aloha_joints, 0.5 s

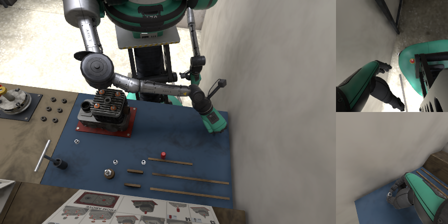R joints 73 2 -97 78 37 -44 86, 465 228 825, -13 40 -91, 95 31 0, 0, tips 15 35 125, 16 58 126, 6 44 69, -10 41 61, -21 40 55. L joints -49 5 0 124 1 -75 34, 73 212 636, -60 -27 -76, -63 -43 65, 96, tips 15 12 123, 21 -106 124, 4 -106 125, -13 -107 122, -28 -104 102. Torso joints 268. Base. Camera 726 -105 1522, -46 16 -87, 22 97 6
[-0.849, 0.085, 0.000, 2.165, 0.010, -1.315, 0.595, 1.00, 0.015, 0.012, 0.123, 0.021, -0.106, 0.124, 0.004, -0.106, 0.125, -0.013, -0.107, 0.122, -0.028, -0.104, 0.102, 1.275, 0.041, -1.690, 1.364, 0.645, -0.770, 1.505, 0.00, 0.015, 0.035, 0.125, 0.016, 0.058, 0.126, 0.006, 0.044, 0.069, -0.010, 0.041, 0.061, -0.021, 0.040, 0.055, 0.268, 0.000, 0.000, 0.000]

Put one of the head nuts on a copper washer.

[-0.850, 0.085, -0.001, 2.166, 0.009, -1.315, 0.596, 1.00, 0.015, 0.012, 0.123, 0.021, -0.106, 0.124, 0.004, -0.106, 0.125, -0.013, -0.107, 0.122, -0.028, -0.104, 0.102, 1.269, 0.052, -1.688, 1.401, 0.627, -0.791, 1.523, 0.00, 0.015, 0.043, 0.123, 0.017, 0.052, 0.125, 0.006, 0.044, 0.069, -0.010, 0.041, 0.060, -0.021, 0.040, 0.055, 0.268, 0.000, 0.000, 0.000]
